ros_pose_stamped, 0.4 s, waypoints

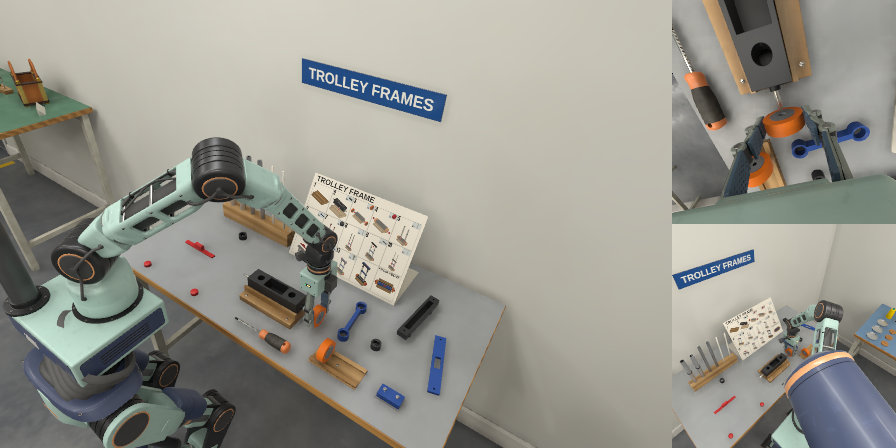R 409 -332 51, 0 -1 -100, 100 -1 0, 62. Base. Camera -267 -770 974, 69 41 -60, 54 -84 6
pose: {position: {x: 0.4086, y: -0.3324, z: 0.0510}, orientation: {x: 0.711, y: 0.703, z: -0.004, w: 0.003}}
gripper: {position: 0.0620}
base: {forward: 0.0000, left: 0.0000, turn_left: 0.000}

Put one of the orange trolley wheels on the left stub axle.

pose: {position: {x: 0.4094, y: -0.3304, z: 0.0513}, orientation: {x: 0.711, y: 0.703, z: -0.002, w: 0.003}}
gripper: {position: 0.0512}
